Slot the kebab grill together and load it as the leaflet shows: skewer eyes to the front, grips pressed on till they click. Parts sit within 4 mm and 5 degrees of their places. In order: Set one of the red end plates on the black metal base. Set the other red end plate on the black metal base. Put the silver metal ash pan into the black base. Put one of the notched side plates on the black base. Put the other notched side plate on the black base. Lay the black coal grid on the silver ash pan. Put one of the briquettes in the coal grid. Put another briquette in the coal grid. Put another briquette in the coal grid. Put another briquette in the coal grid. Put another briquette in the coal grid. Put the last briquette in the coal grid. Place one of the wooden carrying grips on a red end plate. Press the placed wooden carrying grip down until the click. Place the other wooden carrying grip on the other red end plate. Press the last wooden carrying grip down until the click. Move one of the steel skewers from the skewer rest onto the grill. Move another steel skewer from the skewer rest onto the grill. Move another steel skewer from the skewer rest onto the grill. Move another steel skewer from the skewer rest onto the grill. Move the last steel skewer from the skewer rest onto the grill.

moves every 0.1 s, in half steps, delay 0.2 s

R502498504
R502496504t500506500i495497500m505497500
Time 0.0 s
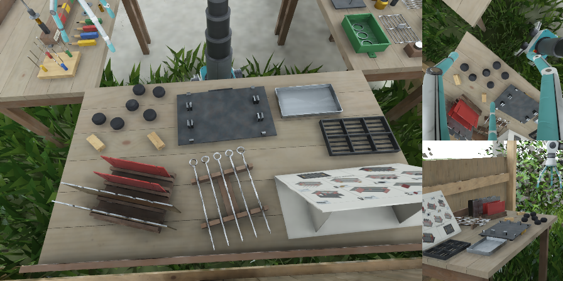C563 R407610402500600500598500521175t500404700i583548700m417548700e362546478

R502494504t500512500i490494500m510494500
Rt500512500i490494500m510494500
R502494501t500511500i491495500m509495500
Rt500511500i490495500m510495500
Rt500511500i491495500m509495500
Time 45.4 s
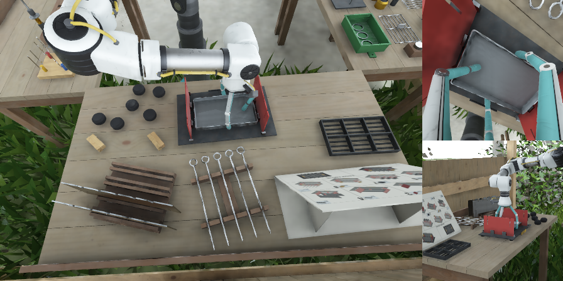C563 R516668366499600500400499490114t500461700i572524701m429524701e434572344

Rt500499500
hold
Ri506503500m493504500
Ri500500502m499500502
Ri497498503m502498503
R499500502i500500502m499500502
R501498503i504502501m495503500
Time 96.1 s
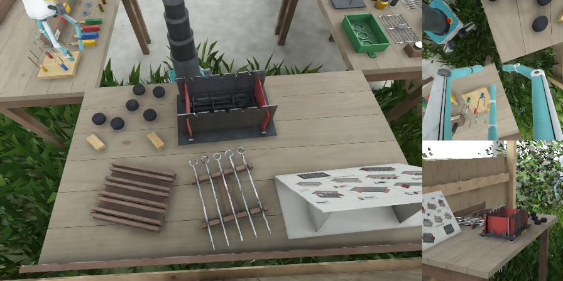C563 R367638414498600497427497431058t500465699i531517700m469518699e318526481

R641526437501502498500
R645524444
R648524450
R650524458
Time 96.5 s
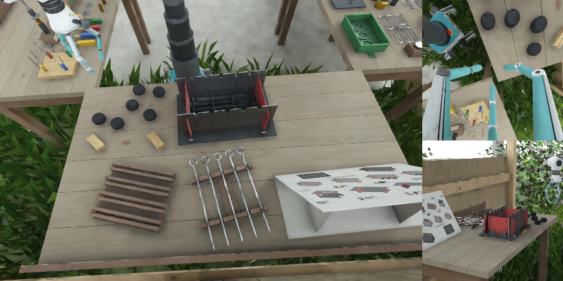C563 R388642403499600498427498432060t500464699i531518700m468518699e317542454

R651524464500500500500e584624361
R653524472501500498500
R652524478
R647524487
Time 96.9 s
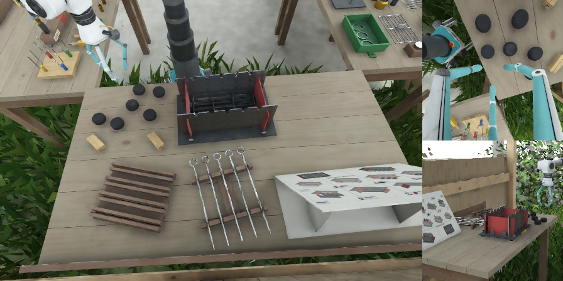C563 R411647396499600499427499432060t500464699i531518700m468518699e327564430

R635520491500500500500
R613516497
R586512500500502500500
R555506502
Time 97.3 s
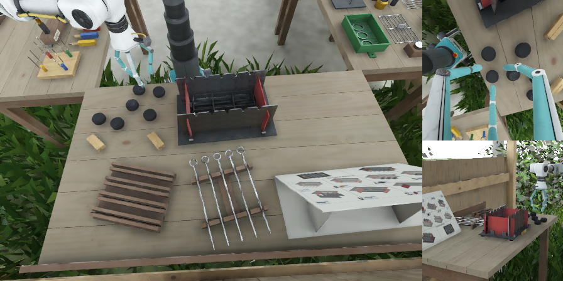C563 R433651393500600500426500432060t500464699i531518700m468518699e345580412

hold
hold
hold
hold
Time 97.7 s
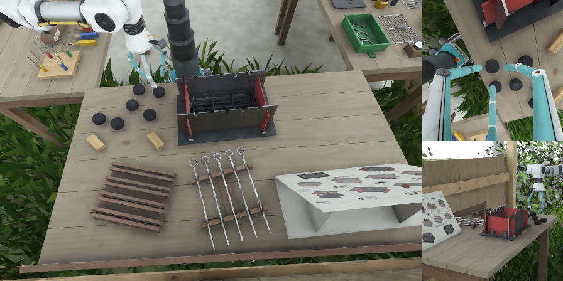C563 R442652393500600500426500433060t500464699i531518700m468518699e355585406

hold
R501498503
R498500503
hold
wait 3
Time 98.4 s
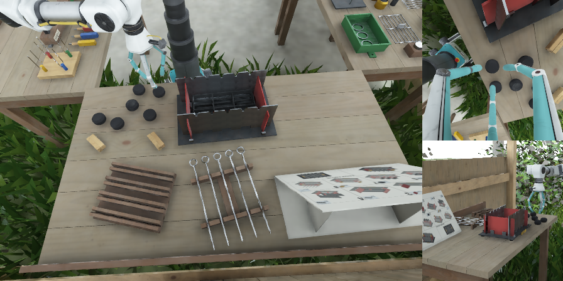C563 R442652393500600500426500433060t500464699i531518700m468518699e355585406

R500518504
R500540504
R499570506
R499586506
R500586504
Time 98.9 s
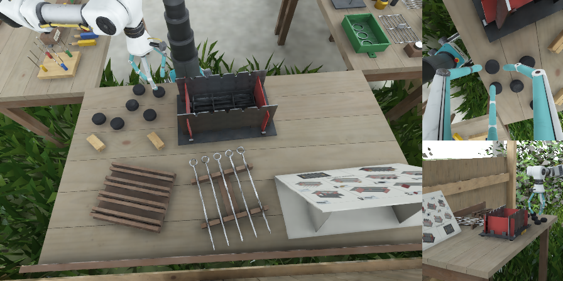C563 R441656393500600500426500433060t500464699i531518700m468518699e354586406

R500570504
R500546504
hold
hold
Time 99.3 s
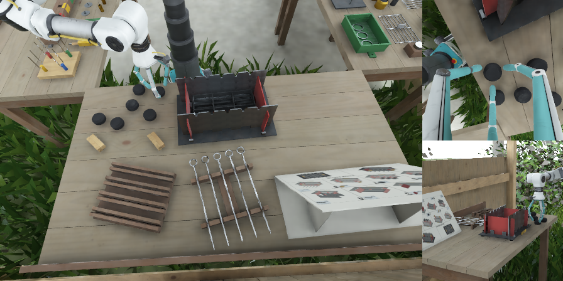C563 R441669393500600500426500433060t500464699i531518700m468518699e354591408

hold
hold
Rt500503500i497499500m502499500
Rt500505500i495498500m504498500
Rt500505500i495497500
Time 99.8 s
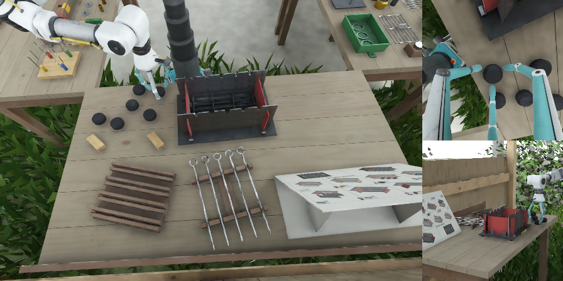C563 R441671394500600500426500433060t500464699i531518700m468518699e354592409

Rt500505500i495497500m504498500
Rt500505500i495497500m504498500
Rt500505500i495497500m504498500
Rt500502500i497498499m502498500
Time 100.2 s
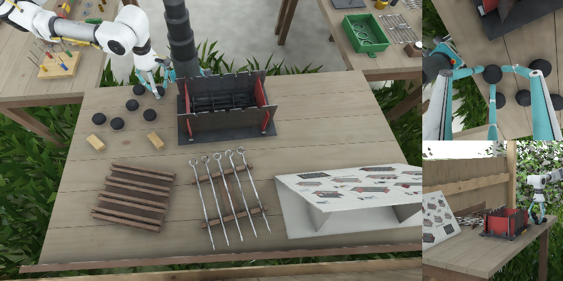C563 R441671394500600500426500433048t500470700i526515700m473516699e354592409

Rt500507498i490494497m509494498
Rt500512496i484490494m516491495
Rt500514496i482489494m518490495
R502494501
R502482501m517490495
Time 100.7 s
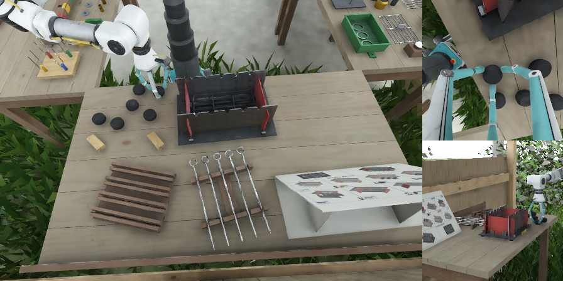C563 R441671394500600500426500433045t500472699i524515699m474515699e354592409

R502462501
R503436502
R506410501
R513388498
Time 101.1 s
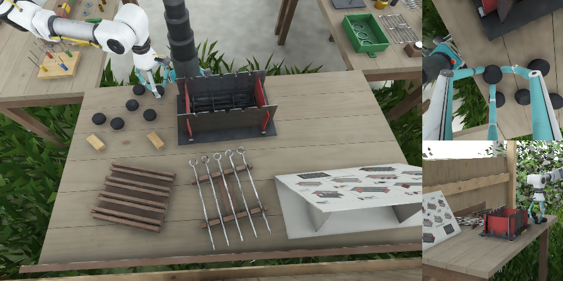C563 R441669393500600500426500433044t500472699i524515699m474515699e354591409

R523374493501502503500
R541372485
R557376478501504505500e568468443
R577386468500506507500e590448430
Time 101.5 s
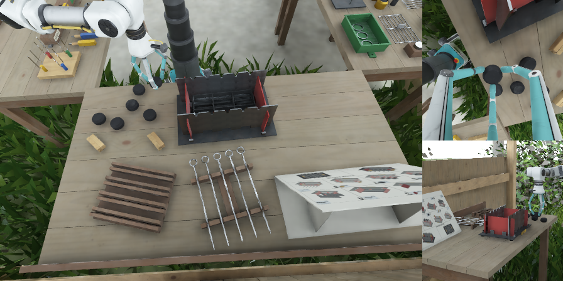C563 R442654393500600500426500433044t500472699i524515699m474515699e355587406

R591398463499506509500e606422423
R604414457500506512500e615400424
R613430453500508512500i483488495e626394432
R620448450499508513500e633394444
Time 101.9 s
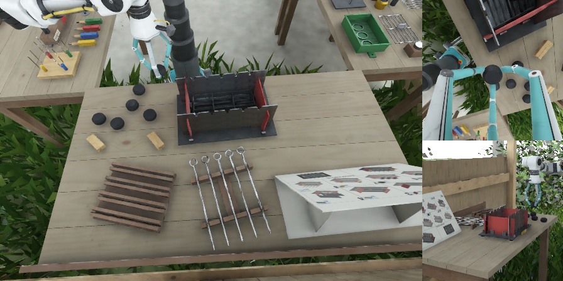C563 R452636388497600500424498435044t500472699i524515699m474515699e368580396

R621464448498508511500e634420458
R613488450498508511500e626452472
R601510455498508508500
R581538464499506506500
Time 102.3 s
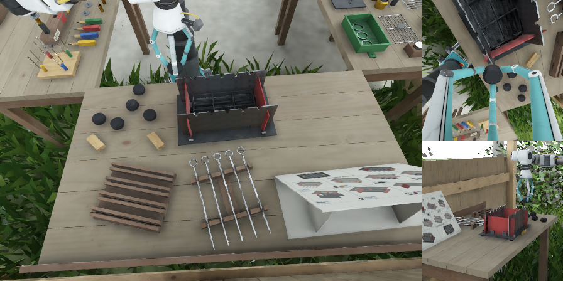C563 R470627381490599501422493438044t500472699i524514699m474515699e390564386

R567560472497504505500
R548582482498504503500
R535590488
R520584493
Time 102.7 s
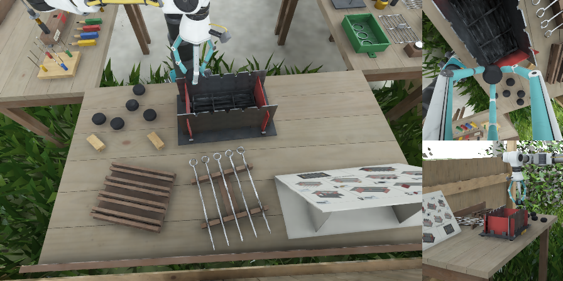C563 R484631374485599501420489441044t500472699i524514699m474515699e406563383

R510568499500500500500
R503542502
hold
R501506503
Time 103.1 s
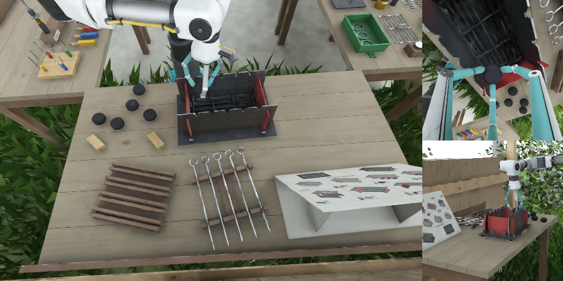C563 R488644372484599501420488442044t500472699i524514699m474515699e412569384

hold
hold
R501512503
R502528501497500501500
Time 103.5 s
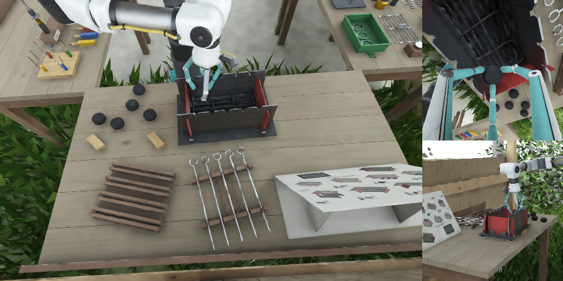C563 R488647372485599502420488441044t500472699i524514699m474515699e412570384

R502538501
R502542501
R501540503
R501538503
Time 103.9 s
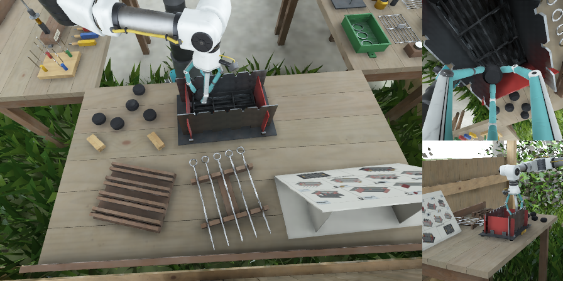C563 R488651372484599501420488442044t500472699i524514699m474515699e412572384

R501536503
R501532503
R501522503
hold
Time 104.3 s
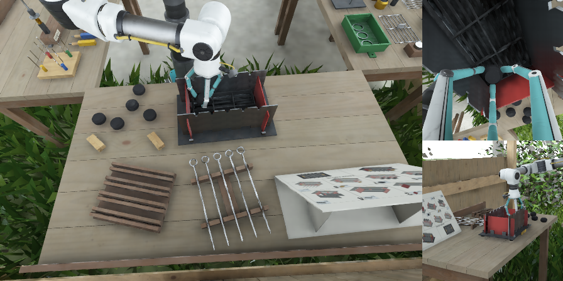C563 R488658372484599501420487442044t500472699i524514699m474515699e412575385

hold
hold
Rt500506499i492494498m509495498
R502498501t500499500i500500501m500500501
R502496501i501500500m499501500
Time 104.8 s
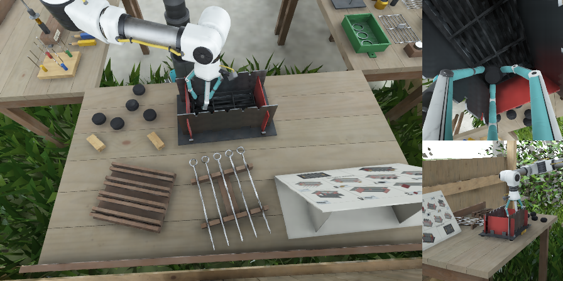C563 R488660372484599500420487442044t500472699i524514699m474515699e413576385

Rt500499500i502501500m499501500
R502492501t500499500i503501500m499501499
R501488503t500498500i504502500m498501500
R501476503i504502501
